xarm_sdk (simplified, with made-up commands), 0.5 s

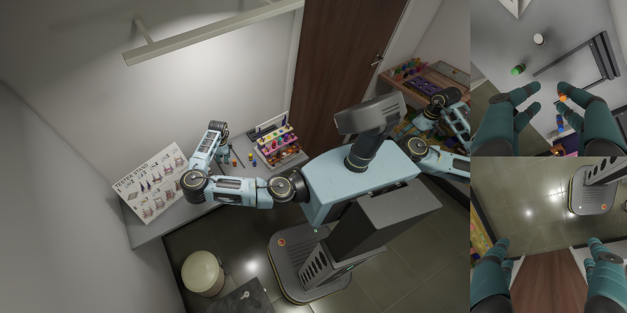R 193 -452 215, 0 0 -100, 2 100 0, 112, tips 19 -66 131, 19 66 131, -19 66 131, -19 -66 131. L 445 346 109, -1 -1 -100, 93 -37 0, 23, tips 19 20 131, 19 -19 131, -19 -20 131, -19 20 131. Base. Camera -241 421 1061, 58 -11 -81, -29 -95 -8
right.set_servo_cartesian([193.1, -451.8, 215.1, 179.7, 0.1, 179.1])
right.set_gripper_position(850)
right.move_thumb(18.6, -65.9, 131.1)
right.move_index(18.6, 65.8, 131.2)
right.move_middle(-18.6, 65.7, 131.2)
right.move_ring(-18.6, -65.8, 131.2)
left.set_servo_cartesian([445.0, 346.1, 109.3, -179.7, 0.8, 68.6])
left.set_gripper_position(179)
left.move_thumb(18.5, 20.2, 131.0)
left.move_index(18.6, -19.4, 130.5)
left.move_middle(-18.6, -19.9, 131.2)
left.move_ring(-18.6, 20.0, 131.0)
base.move(0.0, 0.0, 0.0)

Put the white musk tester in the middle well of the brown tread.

right.set_servo_cartesian([193.1, -451.4, 215.1, 179.8, 0.1, 179.1])
right.move_thumb(18.6, -65.8, 131.2)
right.move_index(18.6, 65.7, 131.2)
right.move_ring(-18.6, -65.7, 131.2)
left.set_servo_cartesian([454.2, 419.1, 86.2, -179.9, 0.0, 78.6])
left.set_gripper_position(180)
left.move_index(18.6, -19.5, 130.5)
left.move_middle(-18.6, -19.3, 130.4)
left.move_ring(-18.6, 19.7, 131.1)
